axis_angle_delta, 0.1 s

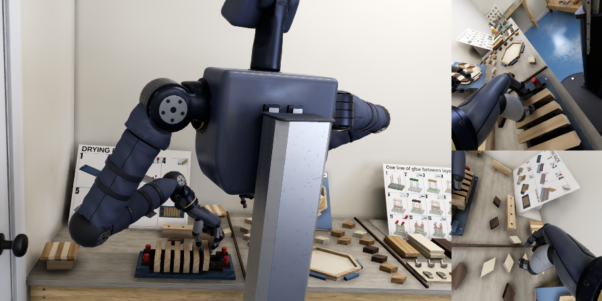R 388 -186 992, 0 0 -100, 73 68 0, 15, tips 15 26 124, 15 68 126, 6 43 74, -10 40 66, -21 39 59. L 241 30 928, -2 -3 -100, 27 96 -3, 12, tips 15 -31 124, 23 -58 126, 6 -58 125, -10 -42 56, -22 -42 51. Base. Camera -812 469 1491, 89 -40 -22, -39 -92 9

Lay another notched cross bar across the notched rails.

right position: 0.0 0.0 0.0; gripper: 1.5; thumb: 0.0 0.0 0.0; index: 0.0 0.0 0.0; middle: 0.0 0.0 0.0; ring: 0.0 0.0 0.0; little: 0.0 0.0 0.0
left position: -0.1 -0.1 -0.4; rotation: 0.98 -0.18 0.00 2.1; gripper: 0.0; thumb: 0.3 -1.8 -0.6; index: -0.2 1.0 -0.4; middle: 0.0 0.8 -0.3; ring: 0.0 0.0 0.0; little: 0.1 0.0 0.1
base: 0.0 0.0 0.0
